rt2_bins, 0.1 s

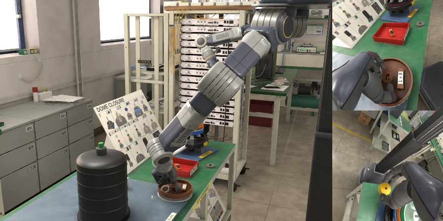R 410 -363 288, 0 0 -100, -95 32 0, 24, tips 15 25 124, 24 63 125, 6 64 125, -10 43 56, -22 42 51. L 362 281 34, -28 -25 -93, -68 73 0, 22, tips 16 -21 107, 17 -73 108, 6 -44 74, -10 -40 66, -21 -39 59. Base. Camera -111 1341 611, 42 -87 -25, -90 -44 0

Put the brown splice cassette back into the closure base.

0 128 128 128 128 128 128 232 128 128 128 128 128 128 128 128 128 128 128 128 128 128 128 128 128 126 128 128 128 194 128 128 128 128 128 128 128 128 128 128 128 128 128 128 128 128 128 128
